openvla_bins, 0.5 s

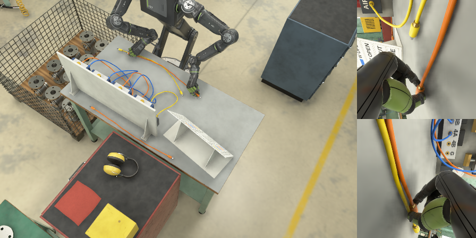R -350 -480 2227, -73 10 68, -33 82 -47, 3, tips 14 34 125, 16 60 127, 6 44 69, -10 40 61, -21 39 55. L 125 -171 2076, 50 79 35, 71 -61 36, 3, tips 15 -34 124, 16 -59 125, 6 -44 63, -10 -42 56, -22 -41 51. Base. Camera 2550, 3 -48 -88

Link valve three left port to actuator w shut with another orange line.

126 125 118 129 126 125 0 129 134 125 129 121 124 128 128 124 128 129 126 127 129 126 127 125 118 128 132 132 1 129 120 125 130 135 125 128 128 128 127 127 128 128 128 128 128 128 128
